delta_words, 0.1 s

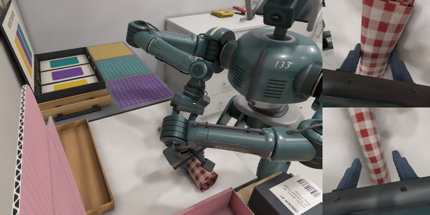R 56 496 561, -34 87 -37, -81 -47 -36, 61. L 92 519 452, 30 88 36, -82 43 -37, 53. Base. Camera 553, 0 58 81, 100 0 0

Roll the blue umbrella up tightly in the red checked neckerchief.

R left 8 down 19 near 7 tipnear 1 tipleft 3 close 27 L right 1 up 1 tipaway 1 tipright 1 close 5 B500500500
